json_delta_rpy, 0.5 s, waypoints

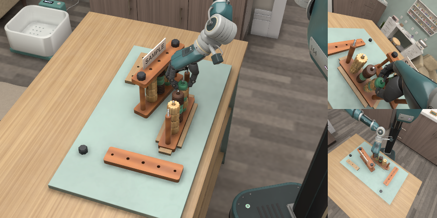R 421 -187 153, 0 0 -100, 99 -17 0, 27, tips 15 24 124, 24 67 125, 7 66 125, -10 43 56, -22 42 51. Base. Camera 671 771 1064, -13 -68 -72, -98 20 0

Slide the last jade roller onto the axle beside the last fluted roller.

{"arm": {"position": {"x": -0.2, "y": -0.1, "z": 0.1}, "grip": 0.41, "thumb": {"thumb_x": 0.0, "thumb_y": -6.3, "thumb_z": 0.0}, "index": {"index_x": 0.1, "index_y": 6.9, "index_z": 0.1}, "middle": {"middle_x": 0.0, "middle_y": 9.0, "middle_z": 0.1}, "ring": {"ring_x": 0.0, "ring_y": -1.0, "ring_z": 2.0}, "little": {"little_x": 1.0, "little_y": -2.0, "little_z": 2.0}}}
